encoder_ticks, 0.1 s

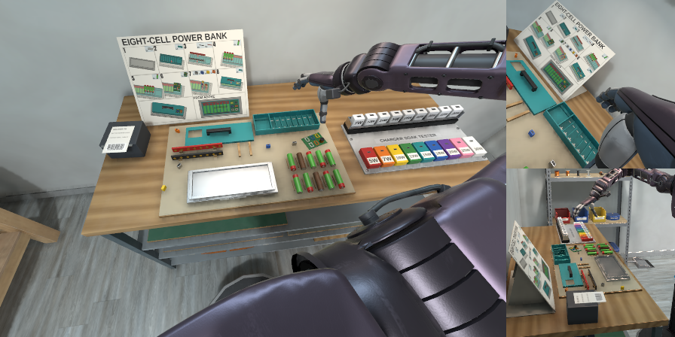R joints 8 104 -24 116 72 -28 41, 445 -374 234, 14 11 -99, 99 -2 13, 81, tips 13 -25 95, 18 102 96, 3 102 98, -11 103 95, -23 97 79. Torso joints 704. Base. Camera 111 -36 612, 49 -25 -84, -46 -89 0
2136,3235,1776,3372,2870,1731,2516,81,13,-25,95,18,102,96,3,102,98,-11,103,95,-23,97,79,704,0,0,2048

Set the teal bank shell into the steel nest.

2159,3010,1838,3259,2781,1597,2442,81,12,-23,96,18,99,98,3,100,99,-11,103,95,-23,98,77,705,0,0,2048
